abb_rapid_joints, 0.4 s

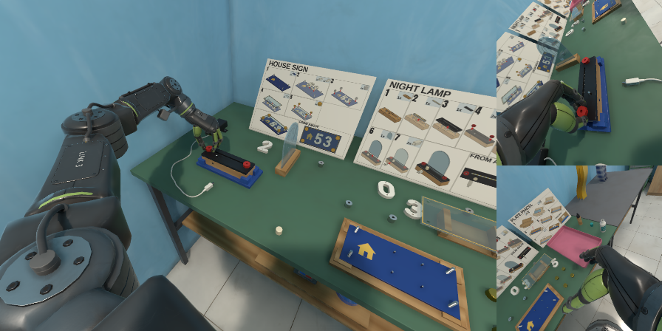R joints 77 115 -36 138 -82 75 -65, 323 -363 1107, 55 52 -65, 46 -84 -27, 96, tips 15 -12 123, 21 106 124, 4 106 125, -13 107 122, -28 104 102. L joints 82 68 -88 43 129 -80 -87, 481 549 849, 1 0 -100, -54 84 -1, 17, tips 15 -30 125, 25 -62 127, 5 -61 125, -10 -43 56, -22 -42 51. Torso joints 330. Base. Head 39 41. Camera 86 53 1306, 58 47 -66, 63 -78 0
T_ROB_R: MoveAbsJ [77.5,114.7,-36.4,138.1,-82.4,75.5,-65.0], vmax, fine, tool0;
T_ROB_R: g_MoveTo 96.0;
T_ROB_R: Set_thumb [14.9,-12.0,123.1];
T_ROB_R: Set_index [21.1,105.6,124.2];
T_ROB_R: Set_middle [3.9,106.3,125.3];
T_ROB_R: Set_ring [-12.6,106.7,121.6];
T_ROB_R: Set_little [-28.2,104.4,102.2];
T_ROB_L: MoveAbsJ [82.5,67.7,-87.8,43.1,129.2,-80.4,-87.2], vmax, fine, tool0;
T_ROB_L: g_MoveTo 16.8;
T_ROB_L: Set_thumb [14.9,-29.8,125.0];
T_ROB_L: Set_index [24.9,-61.8,126.6];
T_ROB_L: Set_middle [5.2,-61.3,124.9];
T_ROB_L: Set_ring [-9.9,-42.8,56.0];
T_ROB_L: Set_little [-21.9,-41.9,50.7];
Set_torso [330.0];
Set_base [0.0,0.0,0.0];
Set_head [38.8,41.3];

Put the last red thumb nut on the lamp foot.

T_ROB_L: MoveAbsJ [82.7,67.7,-87.9,43.3,128.5,-80.2,-86.6], vmax, fine, tool0;
T_ROB_L: g_MoveTo 39.3;
T_ROB_L: Set_thumb [15.2,-19.1,124.0];
T_ROB_L: Set_index [23.9,-74.2,125.5];
T_ROB_L: Set_middle [6.2,-74.9,124.8];
T_ROB_L: Set_ring [-9.9,-39.8,59.0];
T_ROB_L: Set_little [-20.9,-38.9,53.7];
Set_base [0.0,0.2,0.0];
